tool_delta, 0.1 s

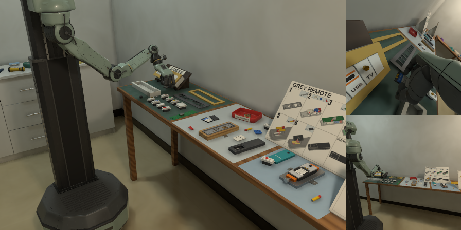R -52 689 2030, 0 100 0, 66 0 -75, 15, tips 23 32 130, 23 79 131, 8 53 82, -13 49 73. Base. Camera 737, -1 40 92, 100 3 0

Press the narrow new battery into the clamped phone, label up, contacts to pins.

R492504472500500499485t501509496i501490496m500500499r500500500 B500500500
